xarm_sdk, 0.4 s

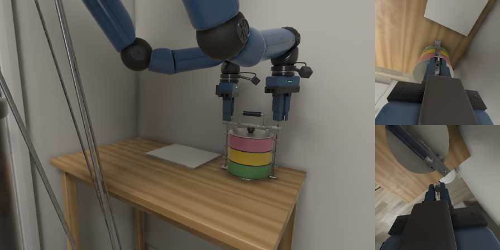R 608 -122 219, 4 -1 -100, 98 -17 5, 15. L 561 55 197, 0 0 -100, 90 44 0, 15. Base. Camera -35 -505 317, 58 79 -19, 81 -59 2
right.set_servo_cartesian([607.6, -122.3, 218.7, 177.4, 0.2, 80.4])
right.set_gripper_position(135)
left.set_servo_cartesian([561.2, 54.8, 196.9, -179.9, -0.2, 116.4])
left.set_gripper_position(135)
base.move(0.0, 0.0, 0.0)

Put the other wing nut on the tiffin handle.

right.set_servo_cartesian([637.7, -99.3, 210.9, 179.8, 0.2, 86.7])
right.set_gripper_position(2)
left.set_servo_cartesian([561.1, 55.1, 196.8, -179.9, -0.2, 116.4])
left.set_gripper_position(0)
base.move(0.0, -0.1, 0.0)
